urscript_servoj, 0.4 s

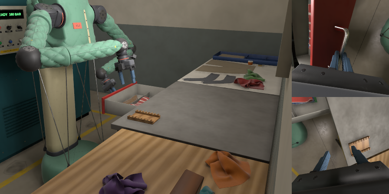R joints 63 50 -77 126 58 -90 -17, 641 -165 961, 25 0 -97, 97 0 25, 68. L joints 1 59 -83 137 -36 -80 7, 272 216 704, 67 3 -74, -74 -6 -67, 12. Torso joints 755. Base. Camera 1506 -1450 1393, -48 82 -32, 86 51 2
servoj([1.1030, 0.8731, -1.3361, 2.2044, 1.0061, -1.5688, -0.2964]) # right
rq_move(97) # right
servoj([0.0195, 1.0329, -1.4458, 2.3970, -0.6201, -1.3962, 0.1248]) # left
rq_move(228) # left
set_torso([0.755])
set_base([0.000, 0.000, 0.0000])

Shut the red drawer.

servoj([0.0432, 1.0314, -1.4254, 2.3923, -0.5809, -1.3843, 0.1104]) # left
rq_move(255) # left
set_base([0.000, 0.000, 0.0003])
